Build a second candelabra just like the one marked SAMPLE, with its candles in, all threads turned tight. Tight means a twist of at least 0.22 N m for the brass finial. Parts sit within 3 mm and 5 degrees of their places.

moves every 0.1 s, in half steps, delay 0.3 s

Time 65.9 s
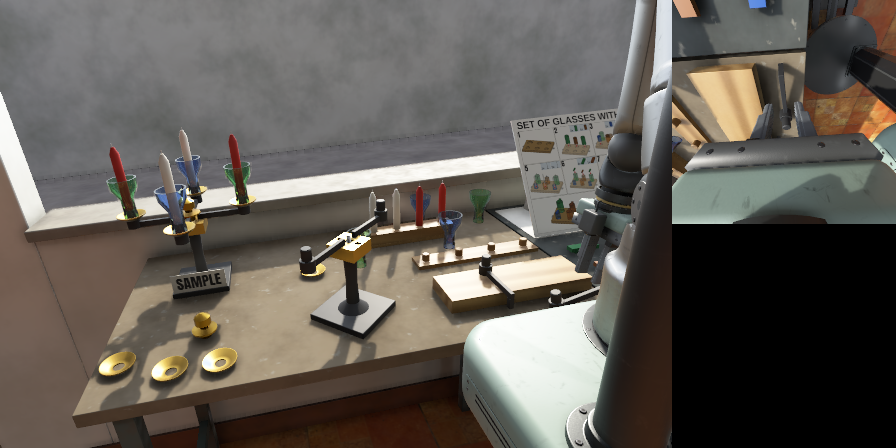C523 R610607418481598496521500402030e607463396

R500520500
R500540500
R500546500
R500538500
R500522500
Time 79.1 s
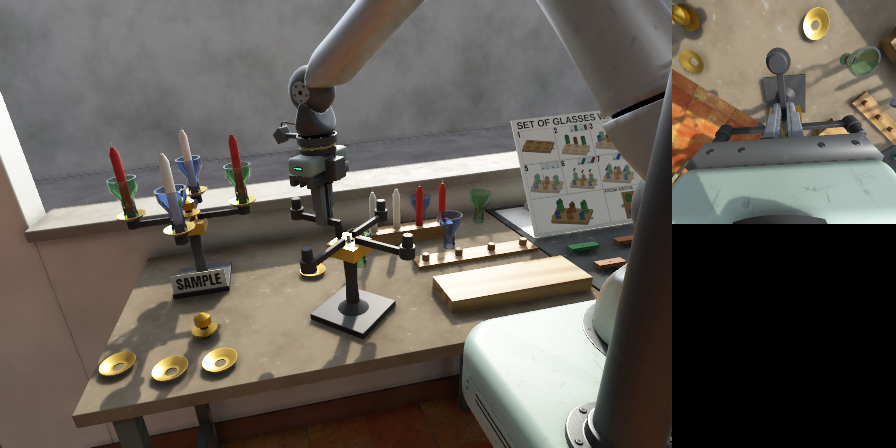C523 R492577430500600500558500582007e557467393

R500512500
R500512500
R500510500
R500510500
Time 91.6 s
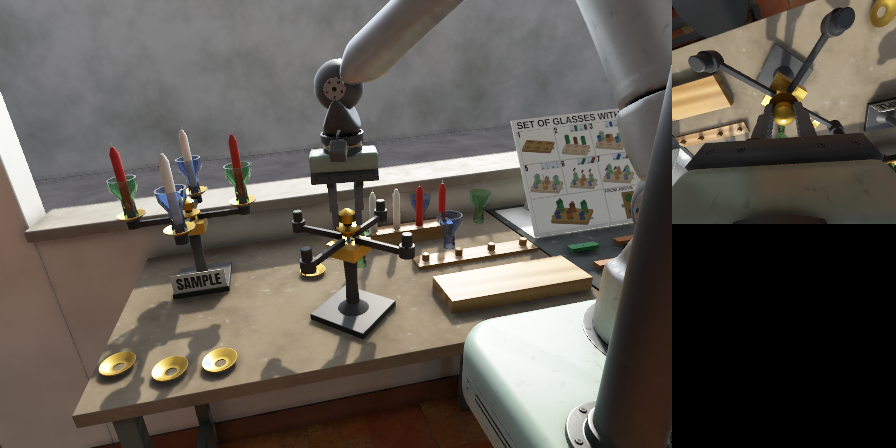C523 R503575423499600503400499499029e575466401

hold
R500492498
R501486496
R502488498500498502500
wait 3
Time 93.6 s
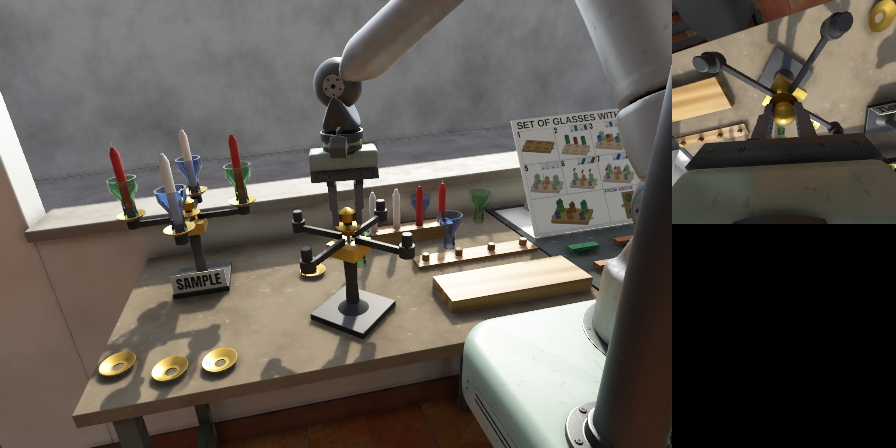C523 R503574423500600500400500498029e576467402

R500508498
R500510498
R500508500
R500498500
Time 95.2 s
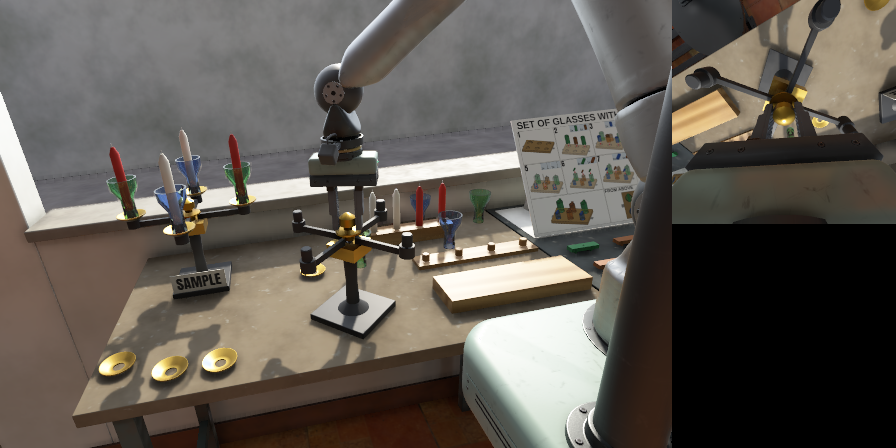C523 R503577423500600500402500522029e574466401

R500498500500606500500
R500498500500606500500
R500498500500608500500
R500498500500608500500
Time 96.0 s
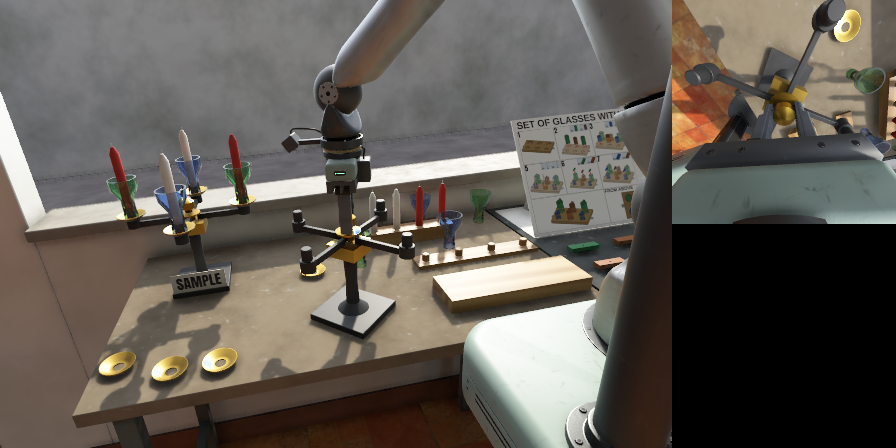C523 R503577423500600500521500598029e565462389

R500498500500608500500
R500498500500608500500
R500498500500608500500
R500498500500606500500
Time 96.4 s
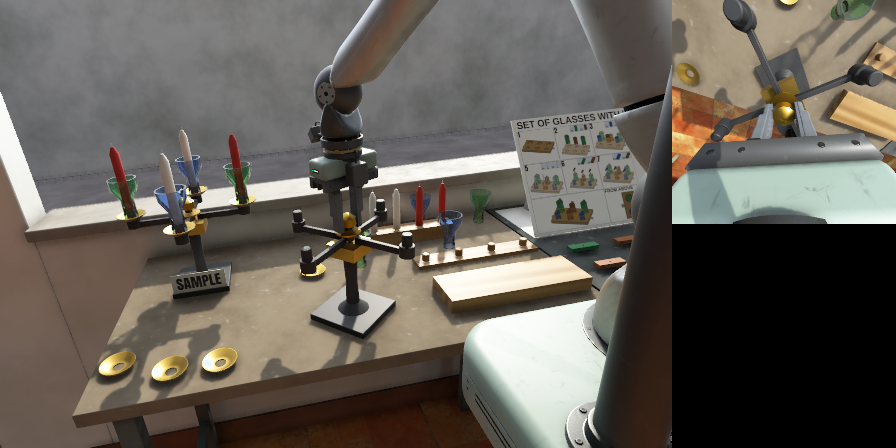C523 R503577423500600500586500551029e561461385

R500498500500606500500
R500498500500608500500
R500498500500608500500
R500498500500608500500
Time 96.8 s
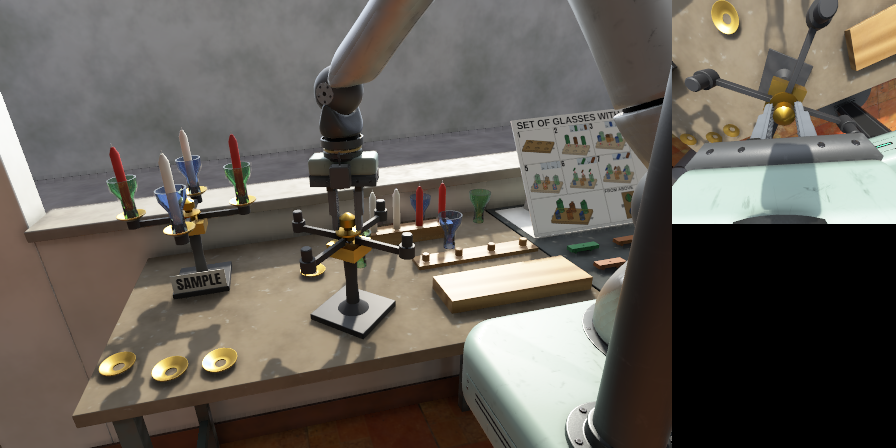C523 R503577423500600500596500473029e558460380

R500496500500608500500
R500496500500606500500
R500496500500598500500
R500496500500562500500
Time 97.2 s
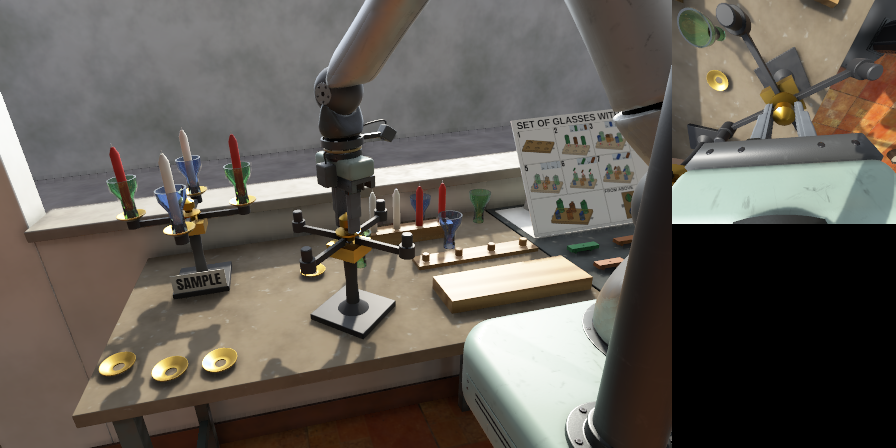C523 R503577423500600500545500411029e555460376

hold
hold
hold
R500498500
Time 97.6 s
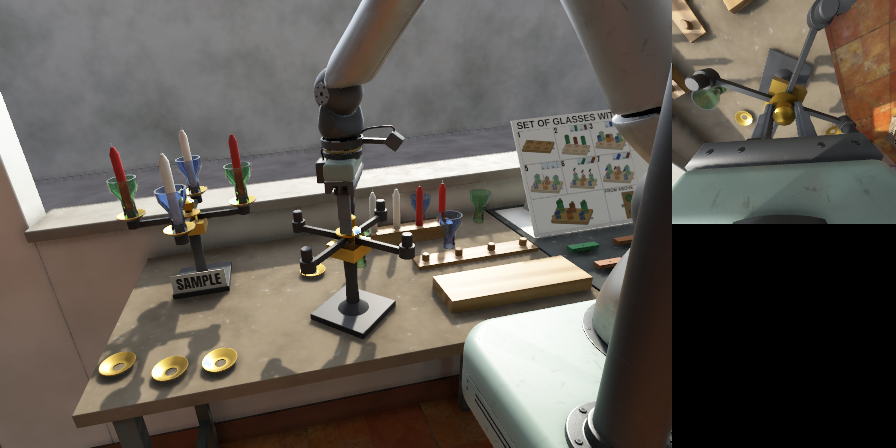C523 R503577423500600500480500402029e552461373

R500498500500500500500
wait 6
R500500500500484500510
R500500500500466500509
R500500500500446500500
R500500500500428500500
R502500500500410500500
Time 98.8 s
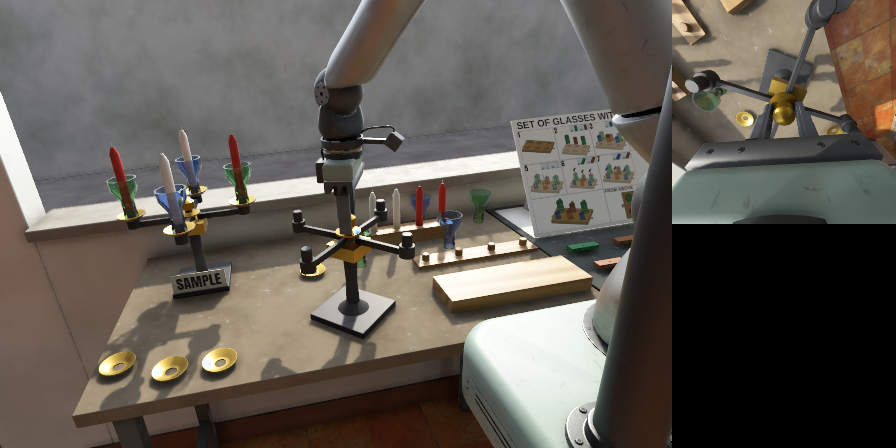C523 R503577423500600500484500401039e552460373

R502500500500398500500
R500500498500394500500
R500500500500394498500
R500500500500394498500
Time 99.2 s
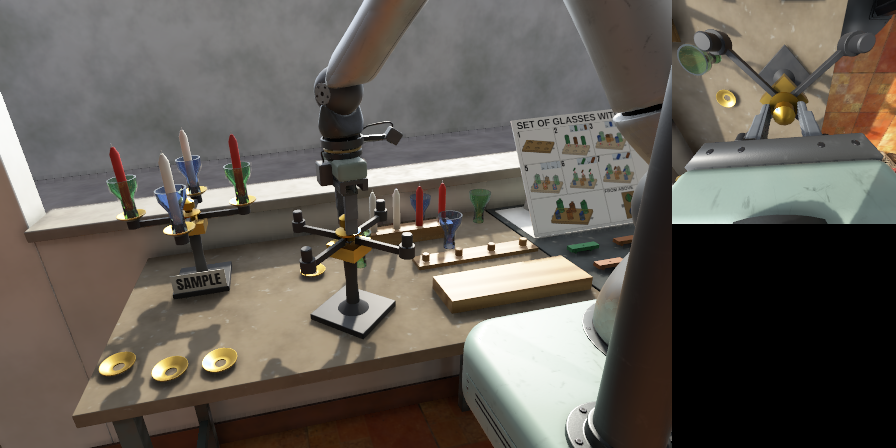C523 R503577423500600500536500407038e554460376

R500502500500392500500
R500500500498392500500
R500500500498392500500
R500500500500394500500
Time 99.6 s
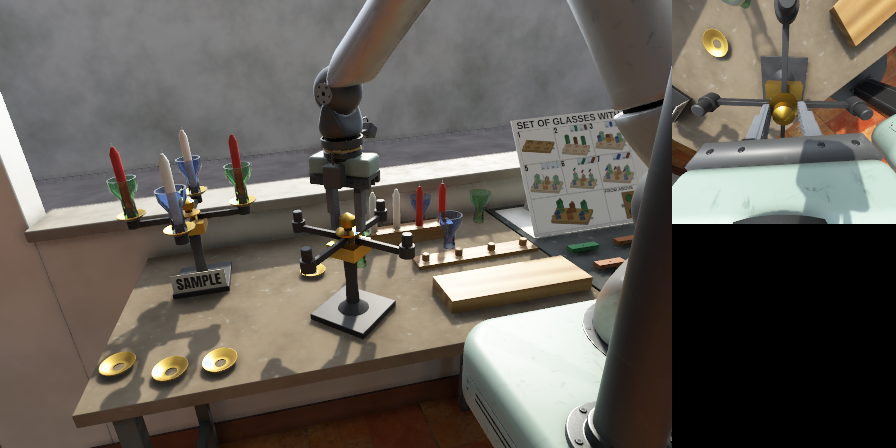C523 R503577423501600500592500462038e557460379

R500500500500394500500
R500500500500392500500
R500500500500392500500
R500500500500392500500
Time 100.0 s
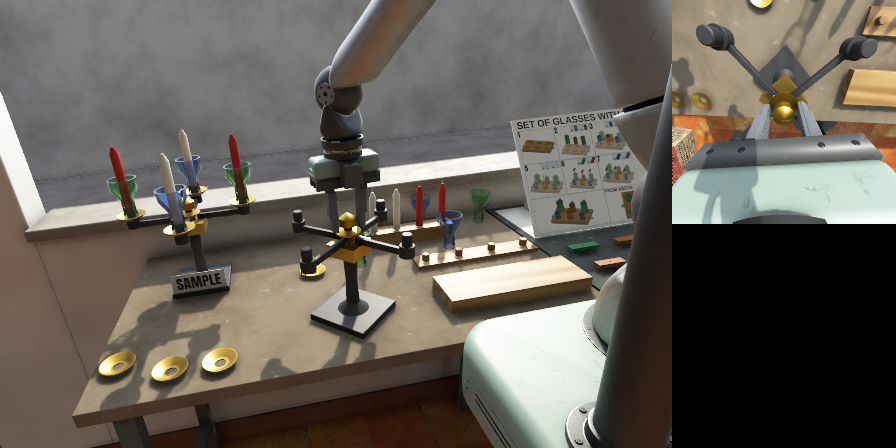C523 R503577423500600500591500542038e561461384

R500500500500394500500
R500500500500394500500
R500500500500392500500
R500500500500392500500
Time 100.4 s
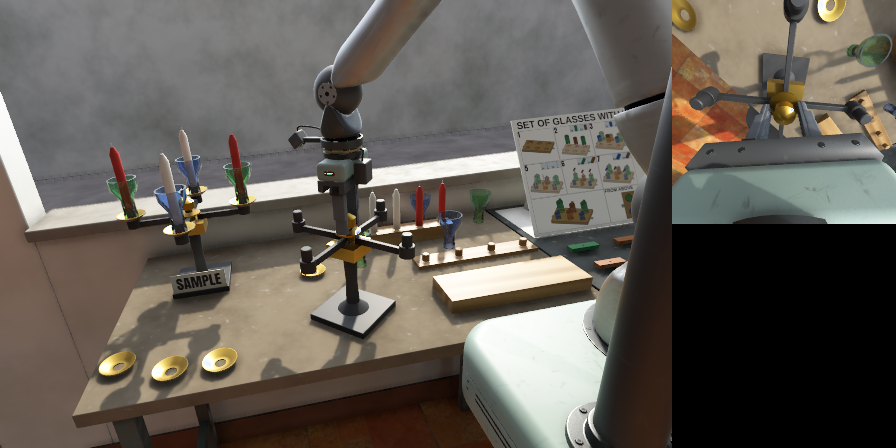C523 R503577423500600500531500595038e564461388

R500500500500392500500
R500500500500394500500
R500500500500394500500e523514534
R500500500500392500500
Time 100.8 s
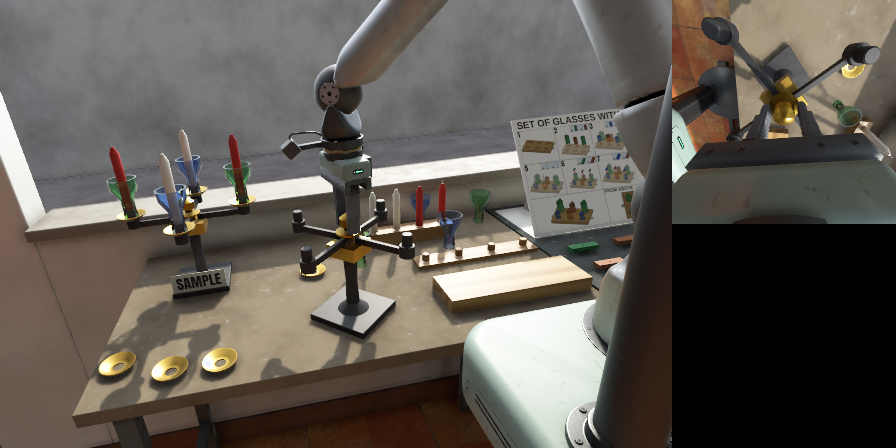C523 R503577423500600500452500588038e568463393

R500500502500394500500
R500500500500398500500
R500502500500410500500
R500502500500446500500
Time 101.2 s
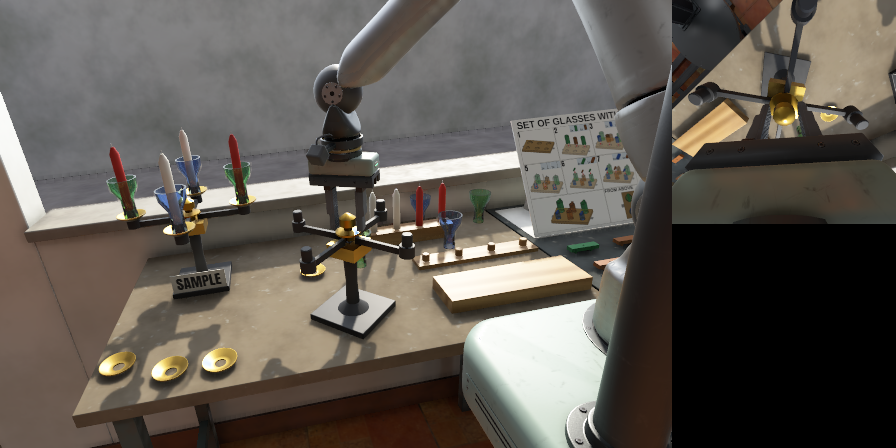C523 R503577423500600500403500524038e573465400

R500500500500482500500
hold
hold
R500500500500516500484
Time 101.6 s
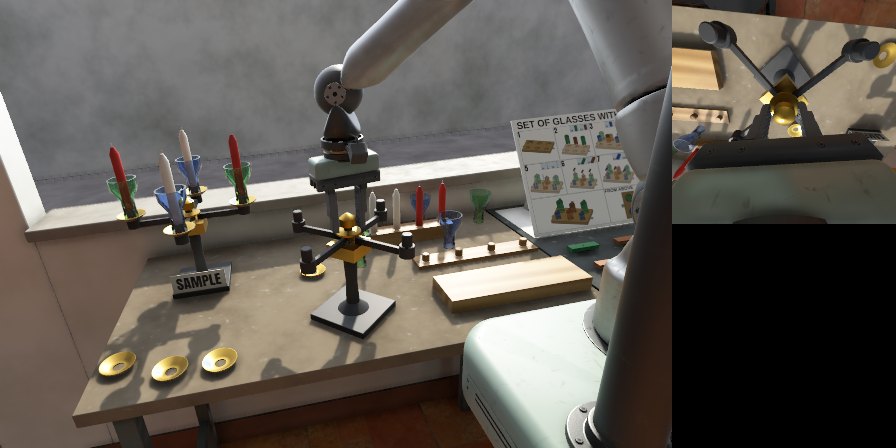C523 R503577423500600500407500463038e576469405

R500500500500534500500
R500500498500554500500
R500500500500572500500
R500500500500590500500
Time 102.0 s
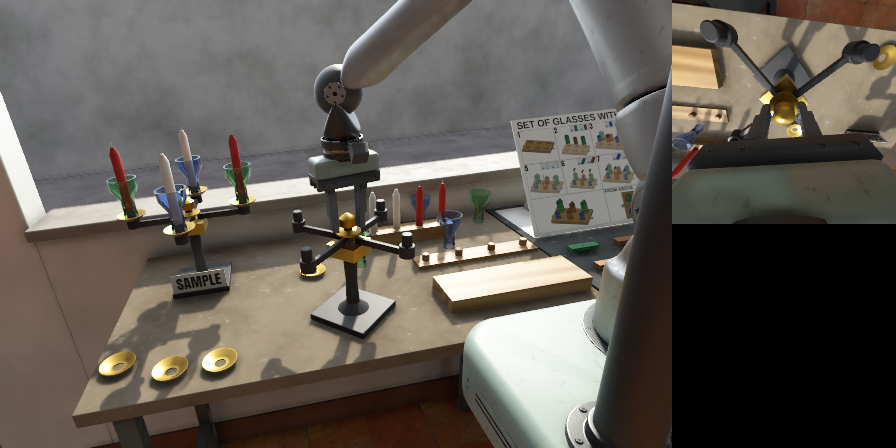C523 R503577423500600500406500466037e576468405

R500500500500602500500
R500500500500606500500
R500500500500608500500
R500500500500608500500
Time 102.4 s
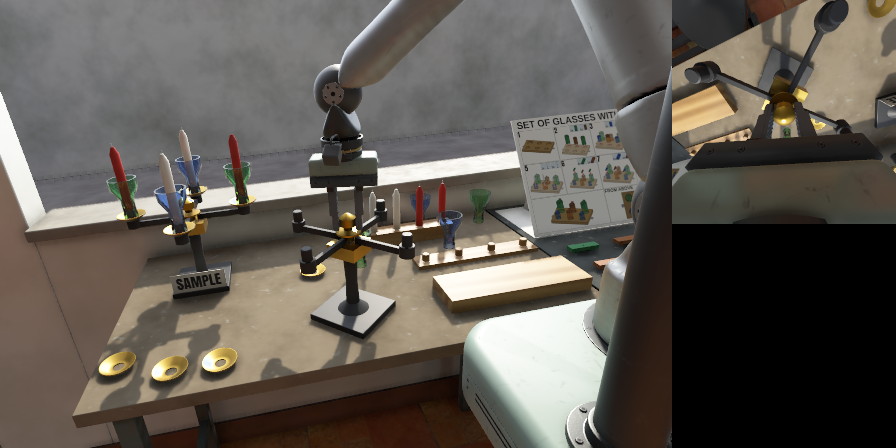C523 R503577423500600500402500519029e573466400

R500500500500608500500
R500500500500606500500
R500500500500606500500
R500500500500606500500
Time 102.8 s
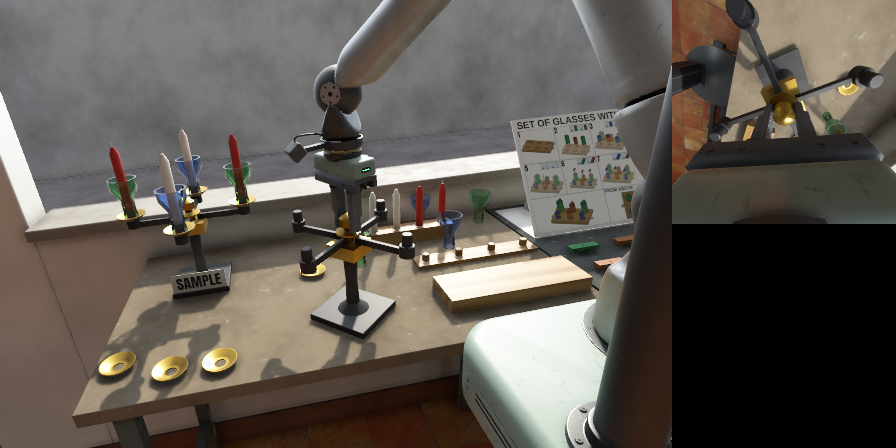C523 R503577423500600500447500585029e568463394

R500500500500608500500
R500500500500608500500
R500500500500606500500
R500500500500606500500
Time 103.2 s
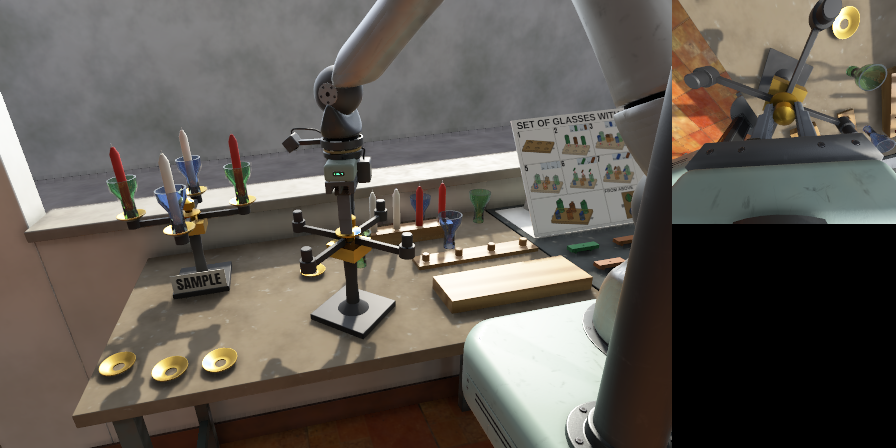C523 R503577423500600500525500597029e564461388

R500498500500608500500
R500498500500608500500
R500498500500608500500
R500498500500606500500
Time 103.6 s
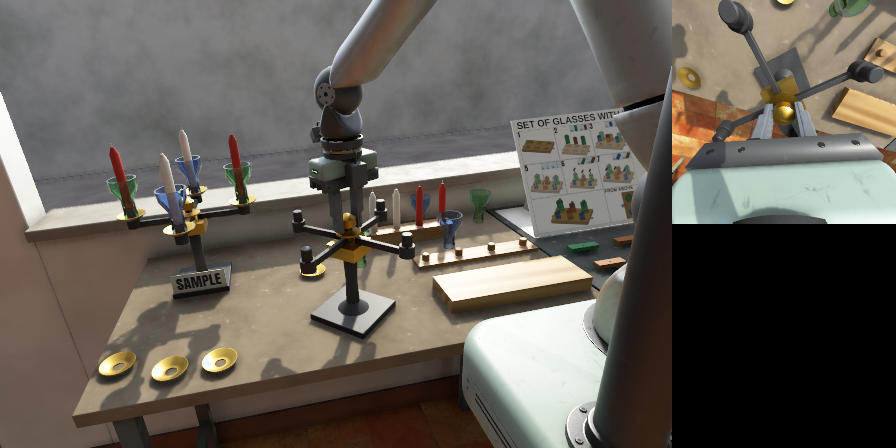C523 R503577423500600500588500548029e561461384

R500498500500606500500
R500498500500608500500
R500498500500608500500
R500498500500606500500
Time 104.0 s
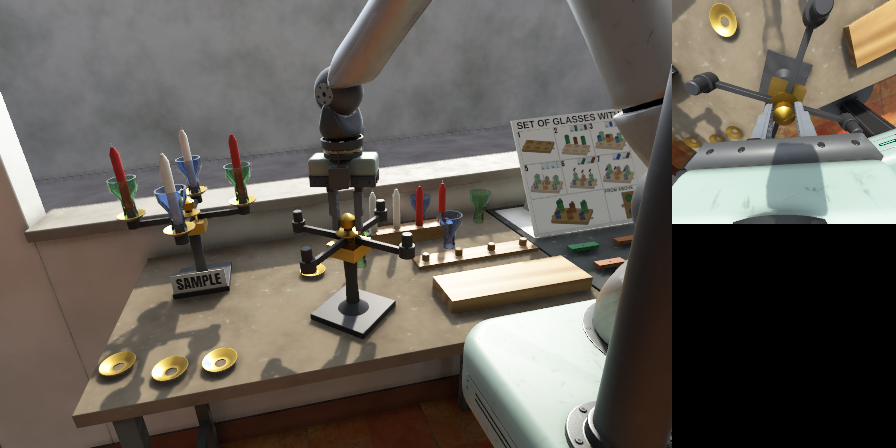C523 R503577423500600500595500469029e557460380

R500498500500606500500
R500498500500602500500
R500498500500592500500
R500498500500556500500
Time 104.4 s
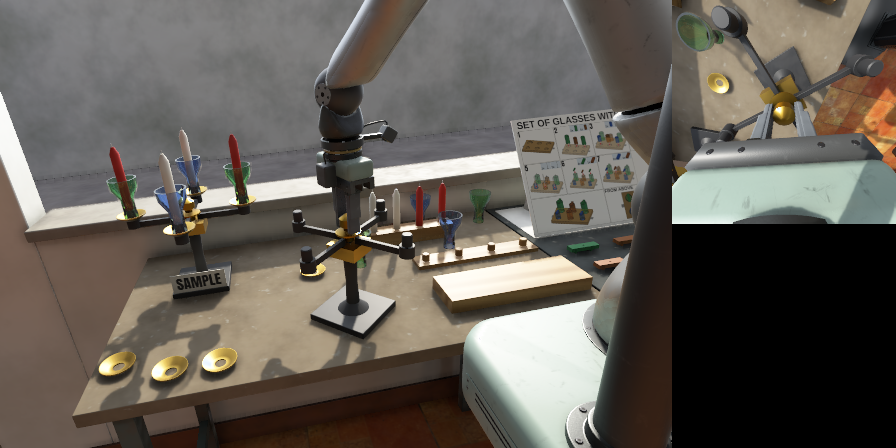C523 R503577423500600500542500409029e554460376

hold
R500498500500502500500
hold
R500498500500498500510
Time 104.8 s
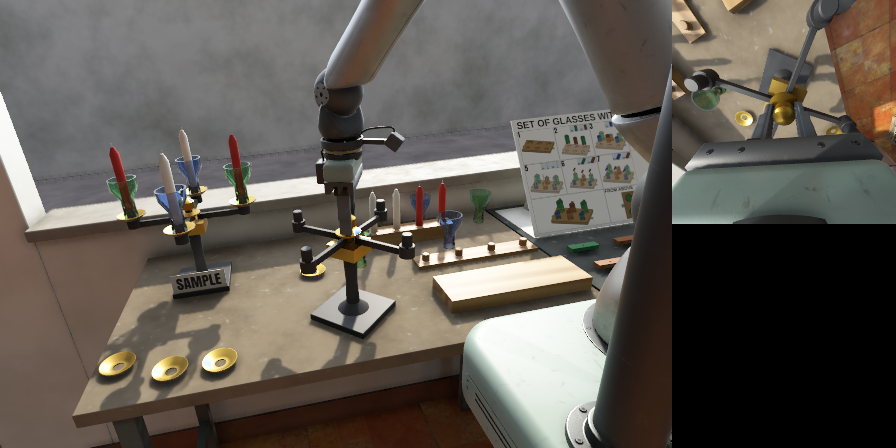C523 R503577423500600500480500402029e551461373

R500498500500484500509
R500500500500468500500
R502502500500446500500
R502502498500428500500
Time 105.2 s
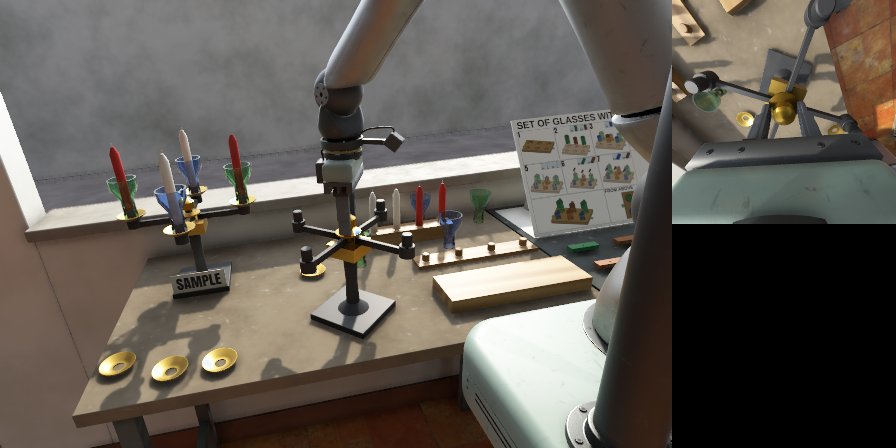C523 R503577423500600500481500402039e551461373

R500500500500412500500
R500500500500400498500
R500500500500394498500
R500500500500392500500
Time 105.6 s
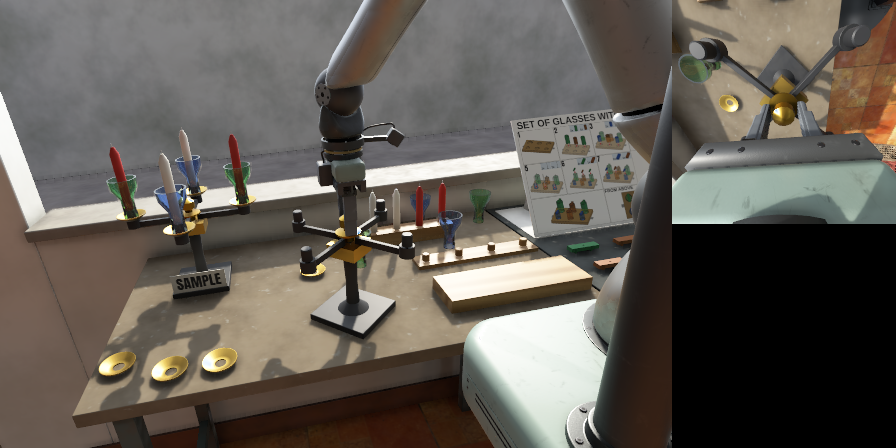C523 R503577423500600500527500404038e553460374

R500500500498392500500
R500500500498392500500
R500500500500392500500
R500500500500392500500e520502523
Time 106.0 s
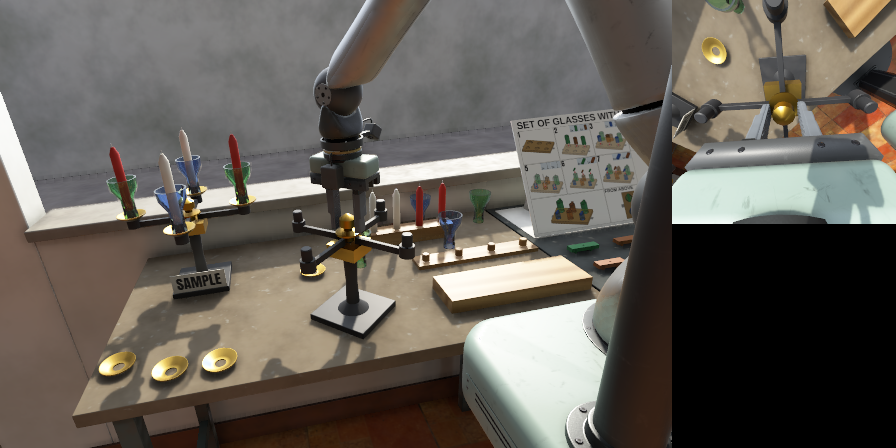C523 R503577423500600500588500453038e556460378

R500500500500394500500
R500500502500394500500
R500500500500392500500
R500502500500392500500
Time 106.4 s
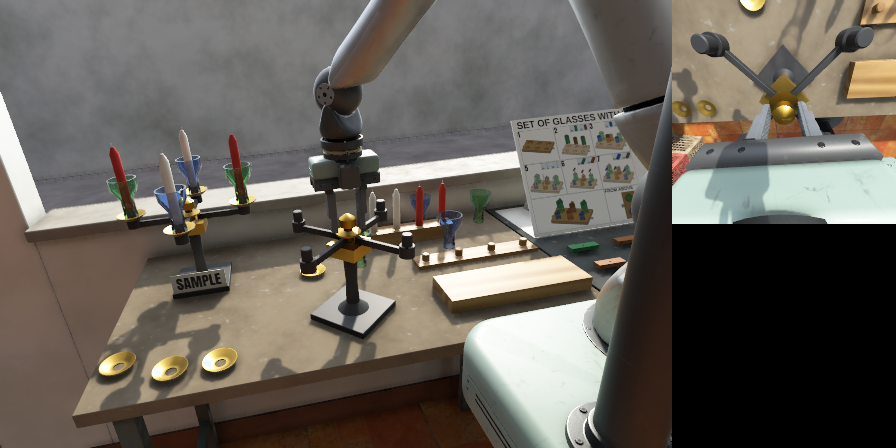C523 R503577423500600500595500532038e560460383

R500502500500394500500
R500500498500394498500
R500500500500392498500
R500500500500394500500
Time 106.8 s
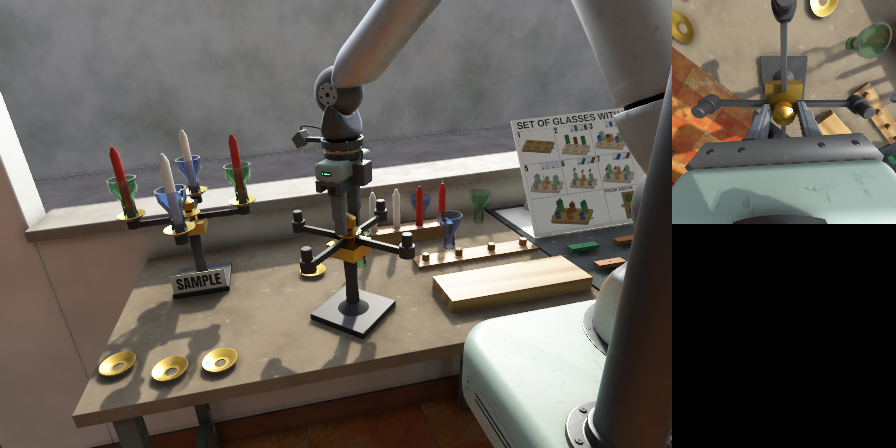C523 R503577423500600500541500591038e563461387

R500500500498394500500
R500500500498392500500
R500500500500392500500
R500500500500392500500
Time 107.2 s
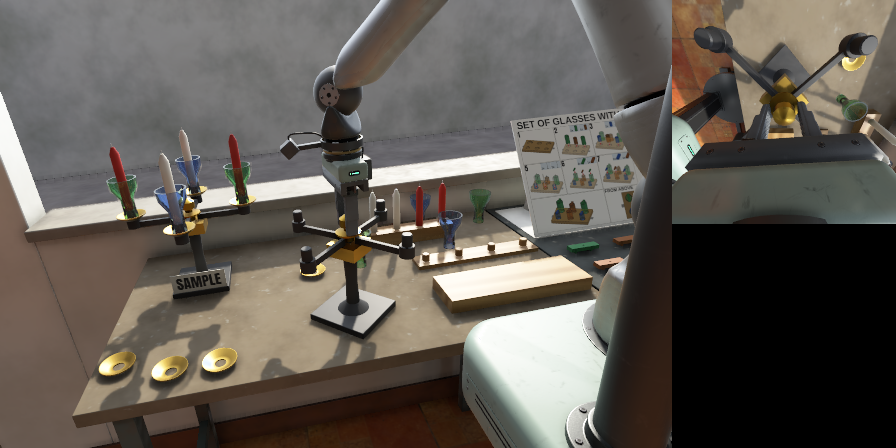C523 R503577423500600500461500592038e567462392

R500500500500394500500
R500500500500394500500
R500500498500398500500
R500500500500410500500
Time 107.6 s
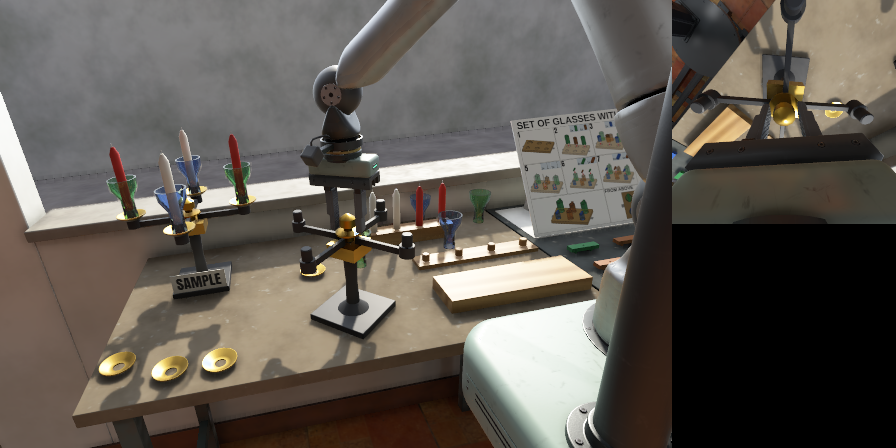C523 R503577423501600500406500534038e571465398

R500500500500444500500
R500500500
hold
hold
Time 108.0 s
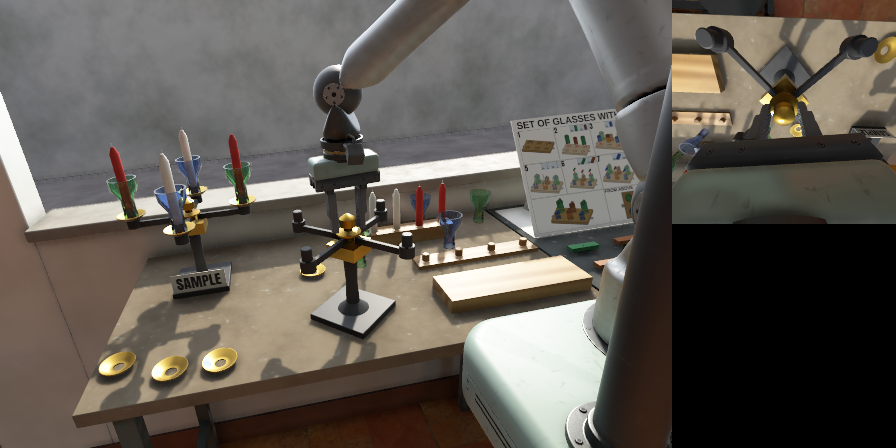C523 R503577423500600501406501465038e575468404

R500500500498516500484
R500500500500534500500
R500500500500554500500
R500500500500572500500
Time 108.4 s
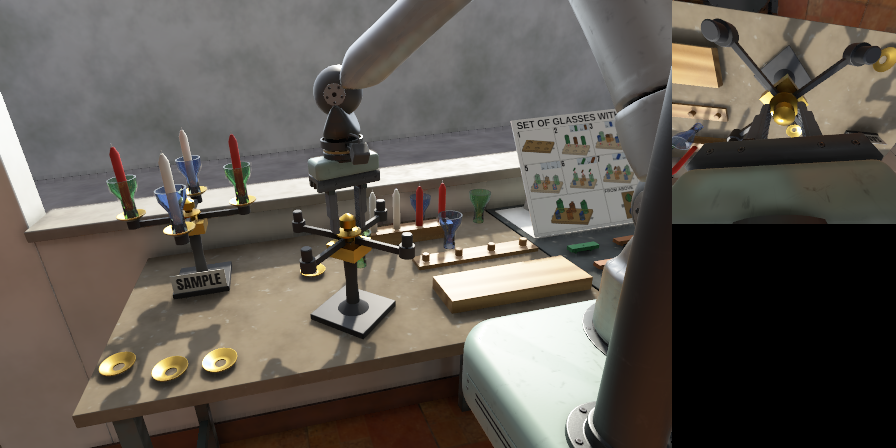C523 R503577423500600500407500463038e576468405

R500500500500590500500
R500500500500602500500
R500500500502606500500
R500500500502608500500
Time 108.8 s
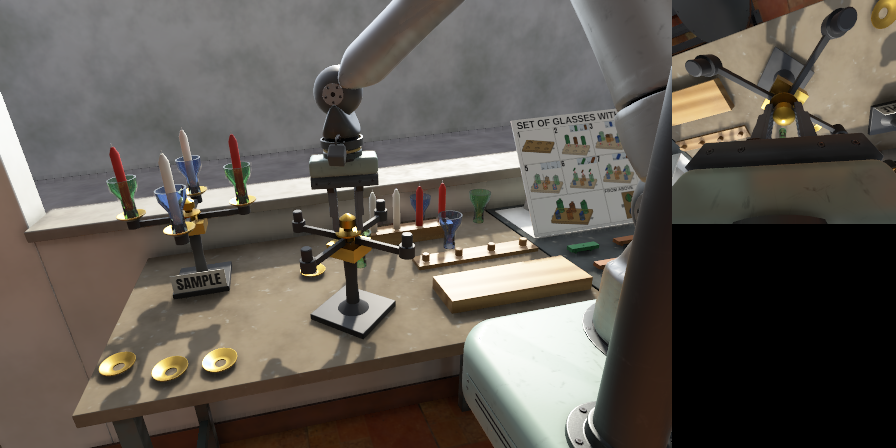C523 R503577423500600500400500509029e574466401

R502500500500608500500
R502500500500606500500
R502500500500606500500
R502500500500608500500
